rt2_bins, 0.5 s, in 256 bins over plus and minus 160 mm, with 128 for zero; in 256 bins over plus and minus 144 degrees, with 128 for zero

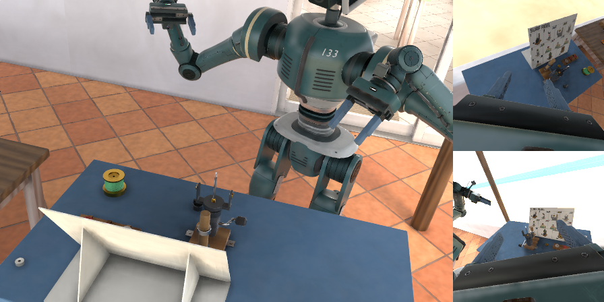R 349 -334 486, 58 79 -18, 81 -59 3, 110. L 398 267 435, 69 -18 -70, -25 -97 -1, 68. Base. Camera 1309 597 970, -67 -49 -56, -63 77 9

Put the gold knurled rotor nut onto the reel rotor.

0 128 128 128 128 128 128 0 128 128 128 128 128 128 97 133 126 128
